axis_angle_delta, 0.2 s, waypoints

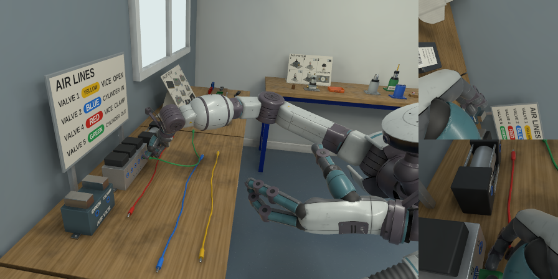R 986 -451 49, 59 19 -79, -29 -86 -43, 0, tips 22 45 132, 29 71 136, 9 56 78. L 639 219 393, 34 -93 16, -87 -24 43, 119, tips 21 13 152, 30 -130 154, 6 -130 154. Base. Camera 829 669 657, -9 -91 -41, -100 8 5

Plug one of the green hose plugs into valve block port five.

right position: 0.9 -0.1 -0.1; rotation: 0.08 -0.63 0.77 0.1; thumb: 0.6 2.0 -1.1; index: 0.3 -1.9 -1.2; middle: 0.0 0.0 0.0
left position: 0.1 0.0 0.0
base: 0.0 0.0 0.0
